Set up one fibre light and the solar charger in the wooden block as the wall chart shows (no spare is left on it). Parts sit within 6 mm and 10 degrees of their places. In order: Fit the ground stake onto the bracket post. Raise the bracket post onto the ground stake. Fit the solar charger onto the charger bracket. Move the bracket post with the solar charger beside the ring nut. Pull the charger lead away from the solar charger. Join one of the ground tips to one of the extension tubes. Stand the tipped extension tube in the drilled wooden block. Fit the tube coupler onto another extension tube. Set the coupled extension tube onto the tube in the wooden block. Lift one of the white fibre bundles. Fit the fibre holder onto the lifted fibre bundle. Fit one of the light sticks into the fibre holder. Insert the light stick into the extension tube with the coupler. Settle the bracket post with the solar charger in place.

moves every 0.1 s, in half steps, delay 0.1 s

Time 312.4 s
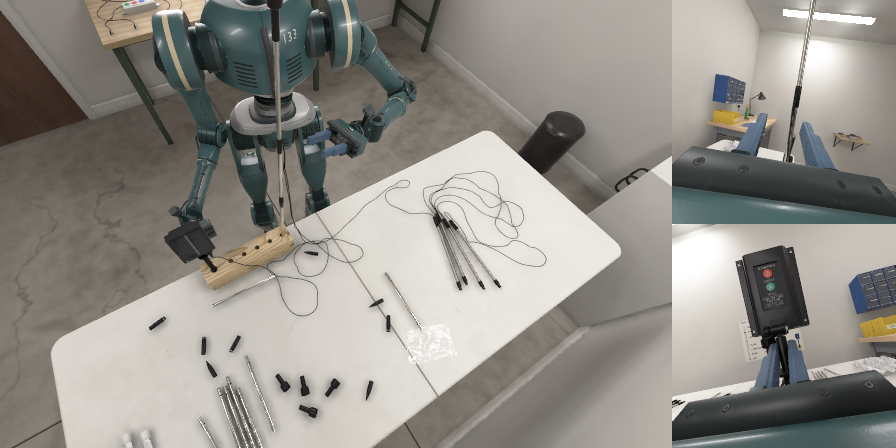C561 R411714344543454422413501451012e403709454 L494651387427470438435504576046e568687485

hold
R500500500
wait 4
R498498501
R500496503
R500494503498500501500
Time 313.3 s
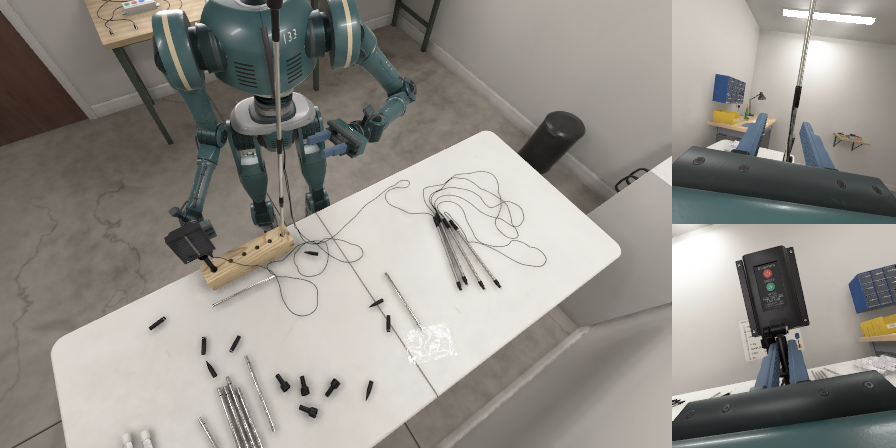C561 R411714344543454422413501451012e403709455 L494651387427470438435504576046e568687485

R500498503497500500500
R498502501
R500504500
hold
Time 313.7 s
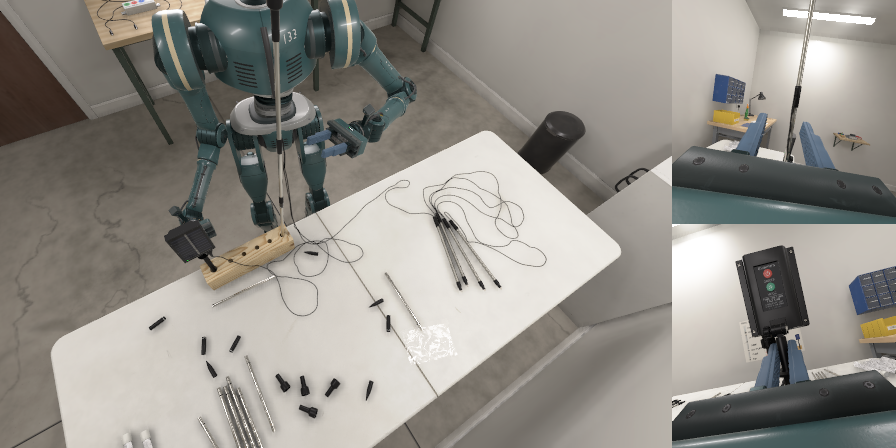C561 R410714345543453423413501451012e404709454 L494651387427470439435504576046e568687485

R500500500
hold
hold
R500500500500500500509
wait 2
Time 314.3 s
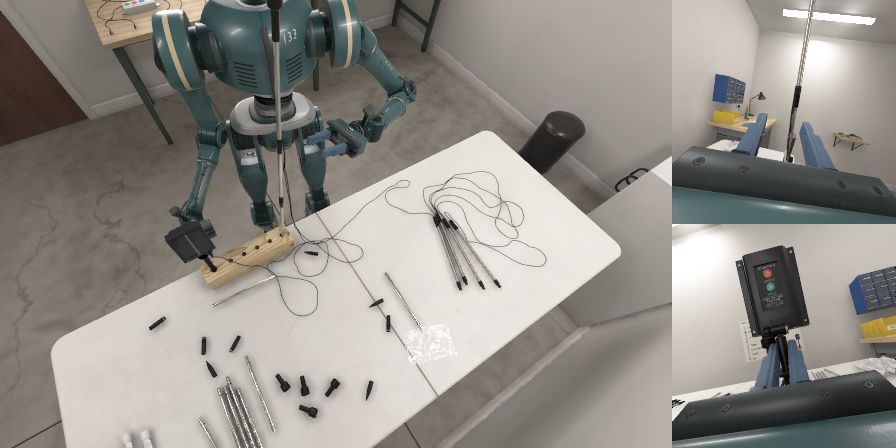C561 R411714345543453423413501451013e404709454 L494651387427470439435504576046e568687485

R500500500500500500509
hold
R500500500500500500509
hold
hold
R500500500500500500510
R500500500500500500504
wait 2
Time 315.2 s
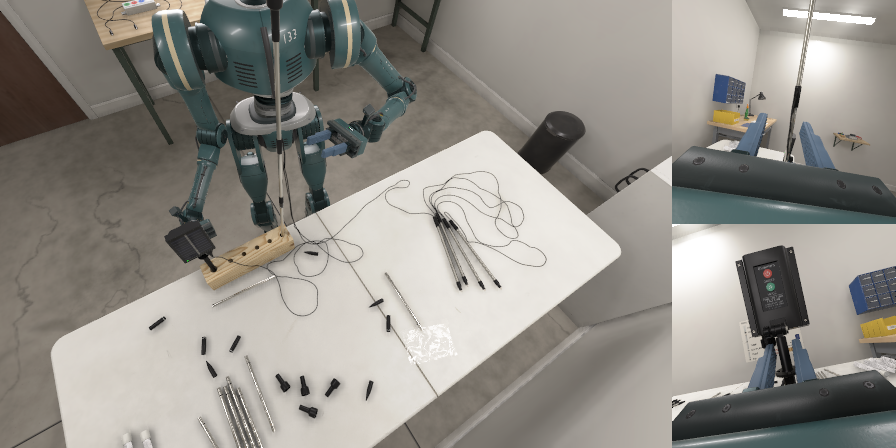C561 R411714345543453423413501451019e404709454 L494651387427470439435504576046e568687485

hold
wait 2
R500500500500500500511
hold
hold
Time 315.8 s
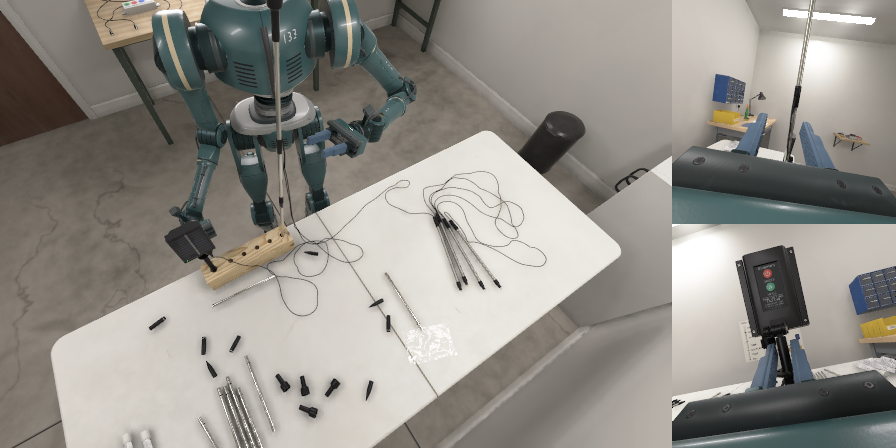C561 R411714345543453423413501451028e404709454 L494651387427470439435504576046e568687485

hold
R498502501500500500507
R495504507
R492510515500500500509
